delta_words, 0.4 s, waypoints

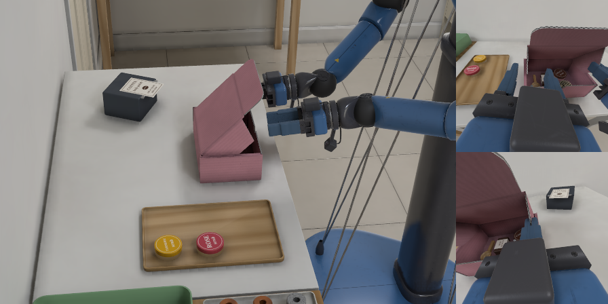R 39 953 1583, -99 11 -10, -10 1 99, 2. L 119 918 1392, -99 17 -2, 0 14 99, 56. Base. Camera 1072, 1 58 81, 100 -2 0

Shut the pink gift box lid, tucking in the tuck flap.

R right 0 tipaway 0 close 2 L right 10 up 45 away 7 tipnear 13 cw 12 tipright 6 open 6
